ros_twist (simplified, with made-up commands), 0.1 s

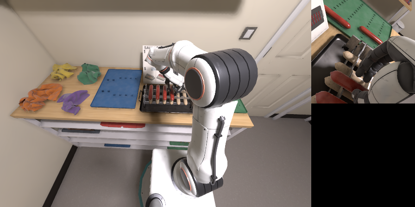R 569 63 968, 0 3 -100, 2 -100 -3, 28, tips 22 43 176, 33 92 177, 9 91 178, -14 60 79, -31 60 72. Base. Head 3 53. Camera 16 161 1535, 60 3 -80, 5 -100 0

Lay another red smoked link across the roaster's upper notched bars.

twist: {linear: {x: 0.117, y: -0.174, z: 0.028}, angular: {x: -0.09, y: -0.09, z: 0.00}}
gripper: {position: 0.032}
thumb: {thumb_x: -0.001, thumb_y: -0.022, thumb_z: 0.005}
index: {index_x: 0.000, index_y: 0.010, index_z: 0.000}
middle: {middle_x: 0.000, middle_y: 0.010, middle_z: 0.000}
ring: {ring_x: 0.000, ring_y: -0.015, ring_z: 0.041}
little: {little_x: 0.004, little_y: -0.015, little_z: 0.031}
cmd_vel: {linear: {x: 0.000, y: 0.000}, angular: {z: 0.00}}
head: {pan: 0.00, tilt: 0.00}
